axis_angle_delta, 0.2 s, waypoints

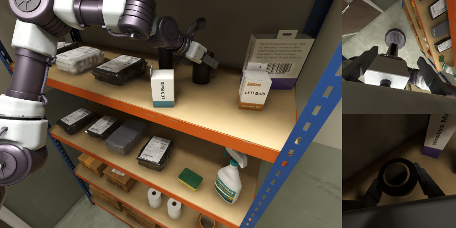R 254 -788 1442, 28 -78 -56, -94 -33 0, 69. L 309 -20 1538, 0 0 -100, 0 -100 0, 104. Camera -292 -492 1686, 76 -22 -62, -29 -96 -2

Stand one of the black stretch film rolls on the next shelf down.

right position: 0.0 0.1 0.4; rotation: -0.11 -0.99 -0.01 0.4; gripper: 5.9
left position: 0.0 0.0 0.0; rotation: -0.75 -0.66 -0.01 0.1
